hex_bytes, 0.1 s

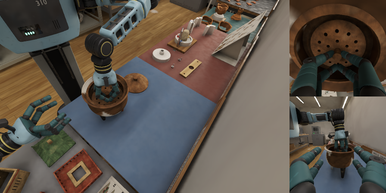R -263 429 240, 68 -9 72, 73 -2 -69, 78, tips 18 -47 131, 19 47 132, -19 47 131, -19 -46 131. L -115 492 346, 3 98 -21, 95 4 32, 11, tips 18 13 129, 19 -15 130, -19 -6 127, -19 5 127. Camera 1436, 7 81 59, 100 -8 0

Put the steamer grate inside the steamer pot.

8008008008008008004CD8008008008008008008008008008008008007EC80B79A800800800D518008248028007DC8028007DC804800817803
